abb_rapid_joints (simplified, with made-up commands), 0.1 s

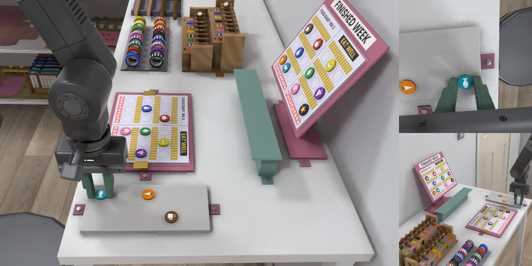R joints 16 45 110 -1 24 83, 403 -166 24, 0 0 -100, -99 15 0, 24. Torso joints 479. Camera 482 -629 564, 17 73 -66, 98 -18 5
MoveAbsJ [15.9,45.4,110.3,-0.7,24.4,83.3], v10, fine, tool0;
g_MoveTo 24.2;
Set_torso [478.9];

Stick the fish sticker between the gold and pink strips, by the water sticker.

MoveAbsJ [16.2,44.9,111.7,0.1,22.3,82.2], v60, fine, tool0;
g_MoveTo 16.5;
